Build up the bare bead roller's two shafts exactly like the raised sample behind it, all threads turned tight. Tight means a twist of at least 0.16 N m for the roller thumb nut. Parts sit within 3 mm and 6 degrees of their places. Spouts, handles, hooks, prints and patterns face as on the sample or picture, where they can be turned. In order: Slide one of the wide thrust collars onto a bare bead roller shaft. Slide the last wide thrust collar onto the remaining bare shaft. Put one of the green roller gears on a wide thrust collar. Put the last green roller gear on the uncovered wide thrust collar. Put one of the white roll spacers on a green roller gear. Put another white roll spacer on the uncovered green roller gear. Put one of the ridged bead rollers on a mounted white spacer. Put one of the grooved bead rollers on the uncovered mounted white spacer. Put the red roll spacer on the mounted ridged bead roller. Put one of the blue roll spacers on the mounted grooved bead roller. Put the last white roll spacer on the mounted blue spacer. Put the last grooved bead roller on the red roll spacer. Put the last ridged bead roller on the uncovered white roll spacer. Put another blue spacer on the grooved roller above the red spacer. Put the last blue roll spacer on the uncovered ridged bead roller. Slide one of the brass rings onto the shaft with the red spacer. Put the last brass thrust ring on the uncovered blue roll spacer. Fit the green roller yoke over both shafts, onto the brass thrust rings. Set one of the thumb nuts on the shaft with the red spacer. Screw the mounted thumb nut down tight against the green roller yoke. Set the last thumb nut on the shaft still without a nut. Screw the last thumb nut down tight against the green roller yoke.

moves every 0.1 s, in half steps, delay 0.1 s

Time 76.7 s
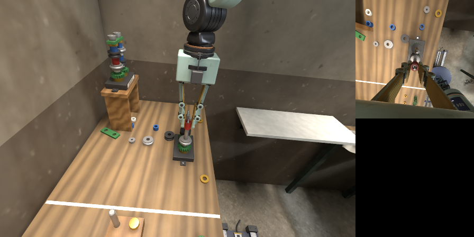C537 R519597368500600492600500495025e572428314

R500554500
R500532500501500498516
R500510500
hold
R500500500
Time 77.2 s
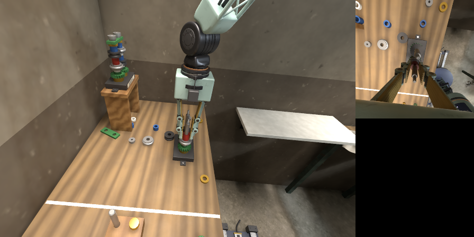C537 R519607368500600493600499495040e568432317

hold
hold
R501482498
R500460500501500503500
R500428500
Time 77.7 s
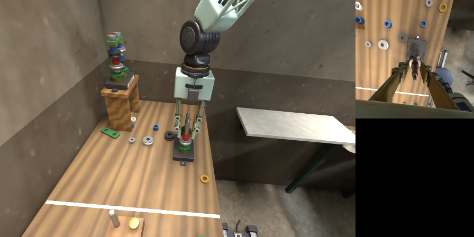C537 R519603368499600493600500495041e570430315

R502406501
R500394500
R494396506499500497505
R472428528
R451466552501500498500
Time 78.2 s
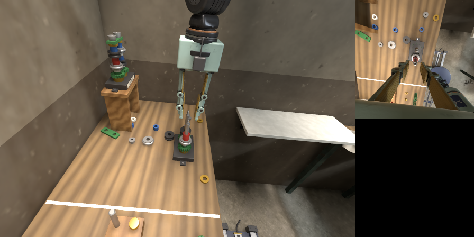C537 R517578370499600494600501495043e579421305

R436510569
R434536570
R436560569504500500500
R442572563
R446578557
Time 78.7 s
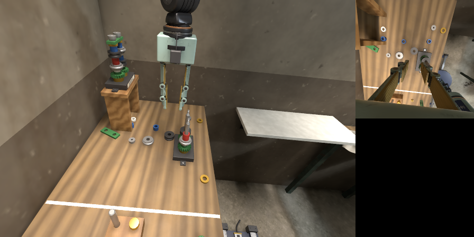C537 R501588387501600495600499495046e565436320

R450586554507500504500
R454592547
R457594542508500502500
R460598541508500502500
R463592539
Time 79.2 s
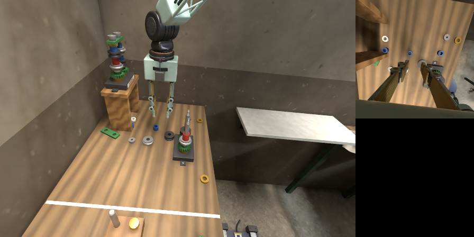C537 R489611400501600497600499495046e551454333

R473572531
R480550518505500503500
R489524507
R496510502
hold
